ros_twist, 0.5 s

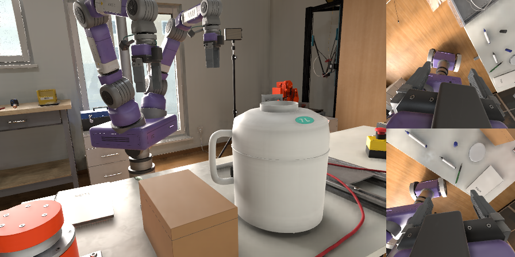R 319 -407 1092, 0 0 -100, 0 -100 0, 94. L 428 -40 1152, 0 0 -100, 0 -100 0, 94. Camera 711 -1111 1134, -33 92 -22, 94 33 -5

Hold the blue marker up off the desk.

right_twist: {linear: {x: 0.000, y: 0.000, z: -0.066}, angular: {x: 0.00, y: 0.00, z: 0.00}}
right_gripper: {position: 0.094}
left_twist: {linear: {x: 0.000, y: 0.000, z: -0.069}, angular: {x: 0.00, y: 0.00, z: 0.00}}
left_gripper: {position: 0.094}
